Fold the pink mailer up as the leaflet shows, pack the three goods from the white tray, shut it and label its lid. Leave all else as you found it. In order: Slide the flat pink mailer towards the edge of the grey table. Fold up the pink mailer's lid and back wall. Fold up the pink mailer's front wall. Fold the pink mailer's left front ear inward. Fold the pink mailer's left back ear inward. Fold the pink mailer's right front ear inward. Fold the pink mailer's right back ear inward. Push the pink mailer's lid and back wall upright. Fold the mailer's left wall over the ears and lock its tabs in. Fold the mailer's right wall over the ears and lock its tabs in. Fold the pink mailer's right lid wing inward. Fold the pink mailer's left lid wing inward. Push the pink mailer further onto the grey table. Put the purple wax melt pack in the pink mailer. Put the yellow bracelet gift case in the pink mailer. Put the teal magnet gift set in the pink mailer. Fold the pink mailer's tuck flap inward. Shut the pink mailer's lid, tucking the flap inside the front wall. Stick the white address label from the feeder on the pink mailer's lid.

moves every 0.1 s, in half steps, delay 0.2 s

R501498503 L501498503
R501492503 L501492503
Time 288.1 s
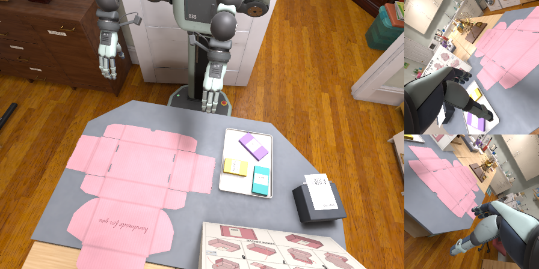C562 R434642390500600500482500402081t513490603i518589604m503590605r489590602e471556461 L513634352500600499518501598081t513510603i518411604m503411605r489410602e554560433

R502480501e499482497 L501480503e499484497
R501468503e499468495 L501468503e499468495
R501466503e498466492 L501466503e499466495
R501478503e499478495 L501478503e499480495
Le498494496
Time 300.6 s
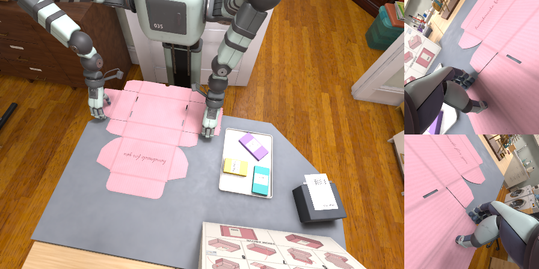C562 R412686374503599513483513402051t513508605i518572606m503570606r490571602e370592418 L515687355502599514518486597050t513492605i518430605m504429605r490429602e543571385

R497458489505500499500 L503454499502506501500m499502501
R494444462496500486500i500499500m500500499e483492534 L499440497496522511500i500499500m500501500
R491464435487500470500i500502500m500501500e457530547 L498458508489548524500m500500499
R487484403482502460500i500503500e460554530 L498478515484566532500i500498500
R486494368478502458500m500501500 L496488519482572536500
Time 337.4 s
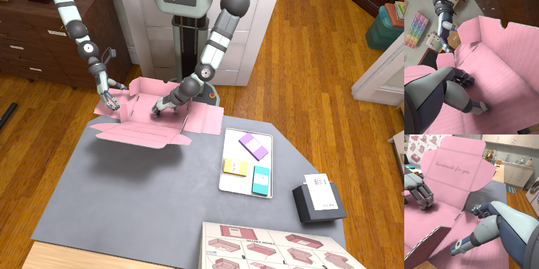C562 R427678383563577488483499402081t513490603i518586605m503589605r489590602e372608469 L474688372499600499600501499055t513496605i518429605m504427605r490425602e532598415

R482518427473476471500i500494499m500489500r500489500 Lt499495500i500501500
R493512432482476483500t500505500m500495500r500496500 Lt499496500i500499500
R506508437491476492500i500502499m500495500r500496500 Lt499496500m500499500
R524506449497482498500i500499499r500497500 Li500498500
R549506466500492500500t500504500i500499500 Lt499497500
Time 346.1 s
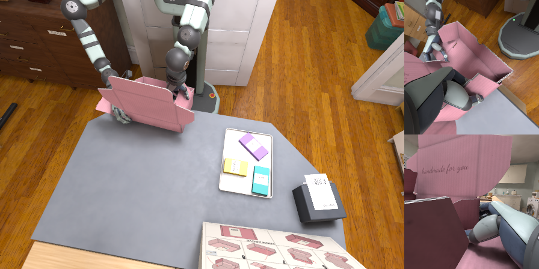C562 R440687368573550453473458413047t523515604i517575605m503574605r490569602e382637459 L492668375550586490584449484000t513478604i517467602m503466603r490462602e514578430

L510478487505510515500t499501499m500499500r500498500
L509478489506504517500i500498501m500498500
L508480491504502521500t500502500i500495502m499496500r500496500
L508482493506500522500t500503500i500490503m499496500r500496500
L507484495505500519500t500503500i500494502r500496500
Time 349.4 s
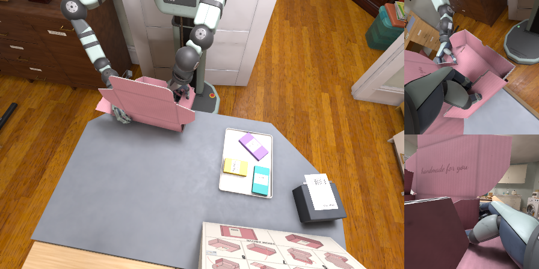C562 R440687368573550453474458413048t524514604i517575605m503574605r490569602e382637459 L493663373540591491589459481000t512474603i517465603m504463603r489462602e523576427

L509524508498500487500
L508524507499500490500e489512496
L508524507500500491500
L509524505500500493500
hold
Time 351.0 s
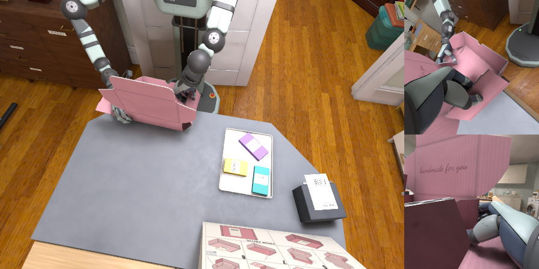C562 R440687368573550453474458413048t524514604i517575605m503574605r490569602e382637459 L498663372528596494593472478002t512477604i518463604m504462604r489461602e532576425

L551474483513500549500t501509500i500484501m500484501r500484501
L555488481514500552500t501510500i500484501m500484501r500484500
L560498479514500556500t501510500i500482501m500487501r501485499
L564504481514498556500t500511501i500484501m500486501r501490499
L575514485513490554500t500511500i500485500m500486500r500487500
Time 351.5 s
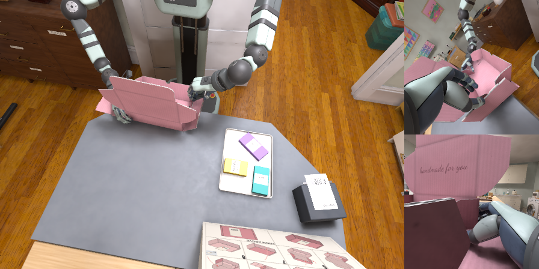C562 R440687368573551453474458413048t524514604i517575605m503574605r490569602e382637459 L508655368483599504596517477026t513486604i517448605m503446604r489445603e561589421

L580524493512480551500t500512500i500487500m500486500r500488500
L583540504513472546500t500512500i500488500m500487500r500486500
L581556512514468540500t500512499i500488500m500488500r500487500
L572572518517464535500i500490500m500488500r500488500
L559580522518462529500i500490499m500488500r500488500
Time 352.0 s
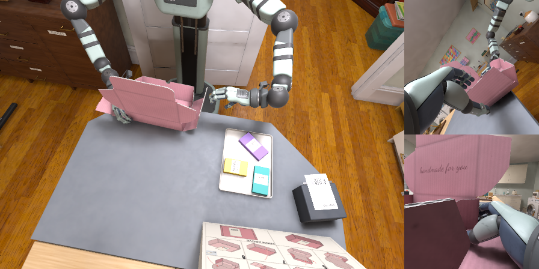C562 R440687368573551453474458413048t524513604i517575605m503574605r490569602e382636459 L528660366438578508578562493065t513503605i518425606m503426605r490426603e582622426

L530584524515470518500i500493499m500492500
L499576522510484506500
L461540519506494494500
L436504519503500486500
L435472521504500484500
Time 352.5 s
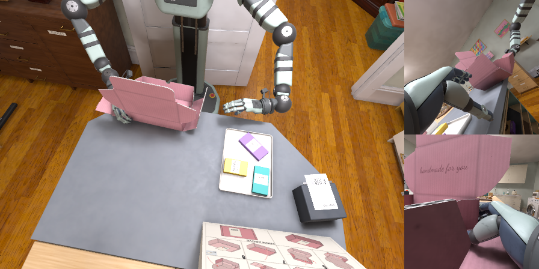C562 R440687368573551453474458413048t524513604i517575605m503574605r490569602e382636459 L540681371422563497561576522081t512510603i518412604m503411605r490410603e591641438

L440456524506496485500
L448456530512480484500
L459466539520466486500
L467476546523460488500
L468480548523458488500
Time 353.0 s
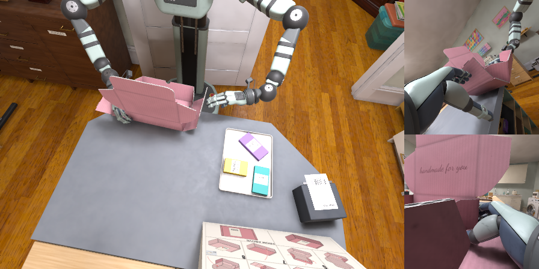C562 R440687368573550454474458413049t524513604i517575605m503574605r490569602e382637459 L524675376432573496568566532081t512510603i518411604m503411605r490410602e596621438

L462482547522458490500
L456484544521458496500
L454486536519460499500
L453488531519460499500
L453492522513462498500
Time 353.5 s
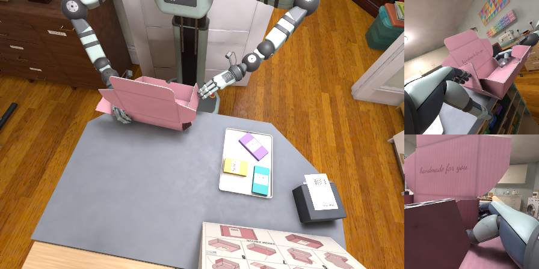C562 R440687368573551453474458413048t524513604i517575605m503574605r490569602e382637459 L515671387441580489555550566081t512510603i517411604m503411605r490410602e605615451

L454498515505466496500
L462500510503470495500
L468502507503470495500i501501500
L474502497496474495500
L478504485489482496500
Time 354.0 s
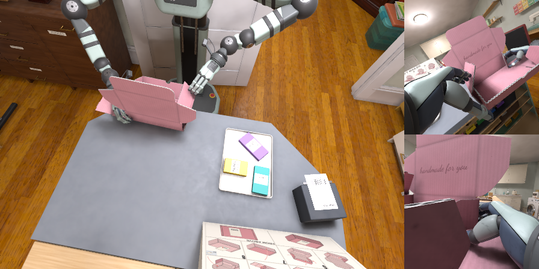C562 R440687368573551454474458413049t524513604i517575605m503574605r490569602e382637459 L502669393449583477526540588081t512510603i517411604m503411605r490410602e598612441

L484504472492490498500i501502501
L485504462499498497500i500504501
L485500450504502498500i500505501
L485498441504500498500i500504501
L490498457504500498500i500505502
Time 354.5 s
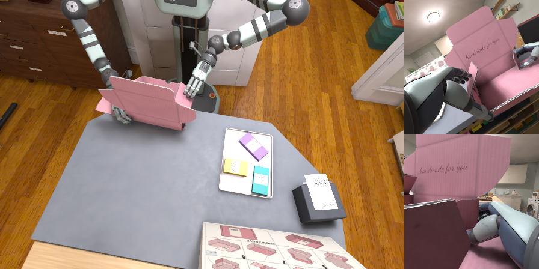C562 R440687368573551453474458413048t524513604i517575605m503574605r490569602e382637459 L497670387456583467515543589081t513511603i518413604m503411605r490410602e588611430

Li500505502
Lt500498501
Lt500497501i500502500
L497502501i500500499
L484508504502504485500e472490484
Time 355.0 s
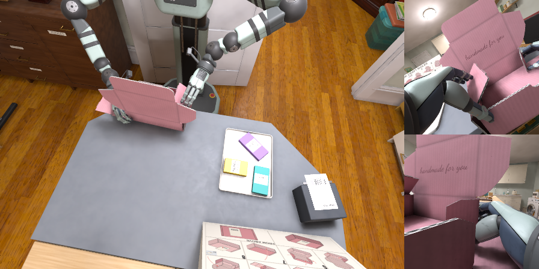C562 R440687368573550453474458413048t524513604i517575605m503574605r490569602e382637459 L495669379457585469516541590081t513512603i518418606m503411605r490410602e583607427

L467516509503510467500t499497501i499500500
L467518506503514458500
L477518503506516457500i499502501
L494516503506532462500i500503501
L508516507504556472500t501497501
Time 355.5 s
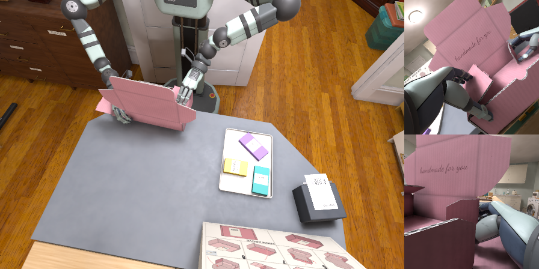C562 R440687368573551454474458413049t524513604i517575605m503574605r490569602e382637459 L490672380472592473529535589081t512511603i517417606m503411605r490410602e573601422

L527512513502580485500e564504530
L541506521500598496500i501502500
L540500523498602503500
L530502520496594507500t500501500
L515502497498568508500t500502499i501503501
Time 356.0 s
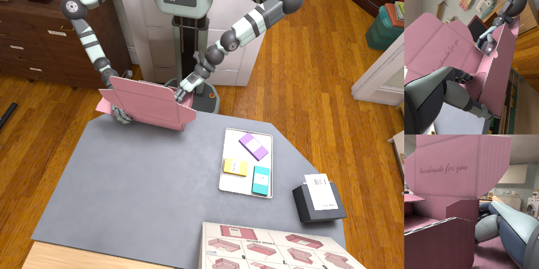C562 R440687368573551453474458413049t524513604i517575605m503574605r490569602e382637459 L494676383482598487580522556081t513508604i517418606m503410605r490410602e579598426

L501502473501534503500i501504501
L488500461501494498500
L475498458501458494500i499503500
L473498466504448489500i499501500
L475500479504454484500
